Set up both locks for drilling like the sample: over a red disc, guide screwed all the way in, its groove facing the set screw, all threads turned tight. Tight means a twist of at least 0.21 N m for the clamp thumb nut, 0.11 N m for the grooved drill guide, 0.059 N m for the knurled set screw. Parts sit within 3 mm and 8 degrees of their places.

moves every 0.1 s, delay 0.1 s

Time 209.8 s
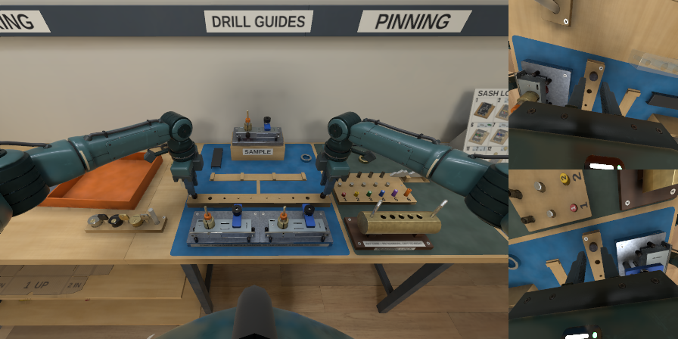C542 R551622365500600500501500400028e590560301 L448623364501600500499500600028e405556303 E500541

R500501500e501497500 L500502500
R500509500 L499509500
R500518500 L498518500
R500522499 L499522500
R500519500501500500500 L500520500
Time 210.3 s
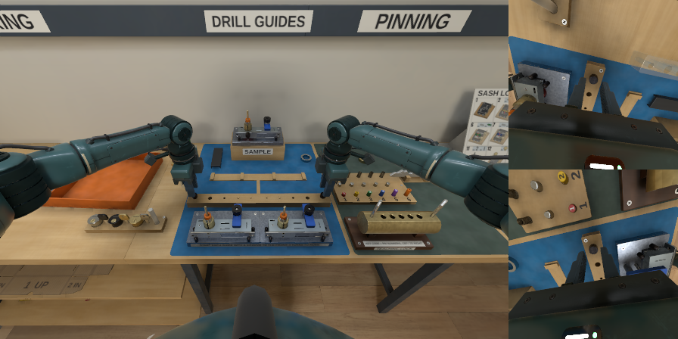C542 R551626365500600500501500400028e590561301 L447626364500600500499500600028e406558303 E500541

R501511500 L500511500501500501500
L500504500
hold
hold
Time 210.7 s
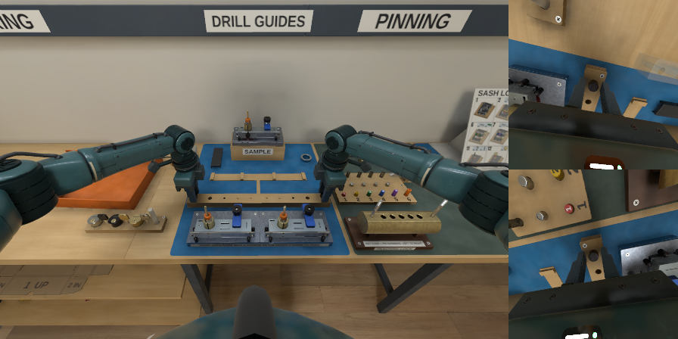C542 R551631365500600501501501400028e589563301 L447631364500600501499499600028e407561303 E500541

R500500500500500500481 L500500500500500500481
hold
hold
hold
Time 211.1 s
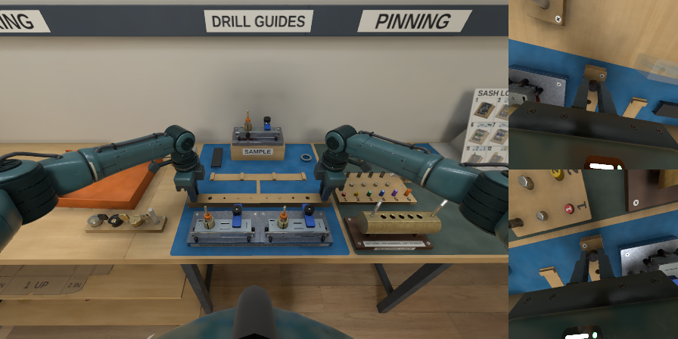C542 R551631365500600501501501400017e589563301 L447632364500600501499499600017e407561303 E500541

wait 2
R499491500501497500500 L500491500501498500500
R499476500504492500500 L500475500504495499500
R497462498509483499500 L501458499509487499500
R493456493515473498500 L503447495515477498500e471475488
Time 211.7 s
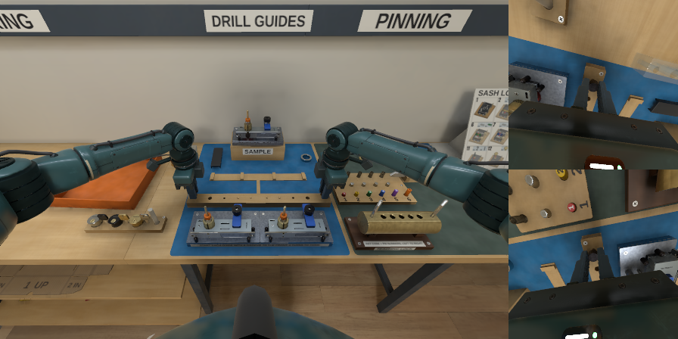C542 R551627364500600503506503400017e591562300 L447627364500600503495497600017e405559302 E500541

R487460486518466495500 L506445488520470495500
R483470479520463492500e526486483 L508452480522468492500
R479482475520463489500e521489485 L510462473522468489500
R478490473519464487500 L513472468522469487500
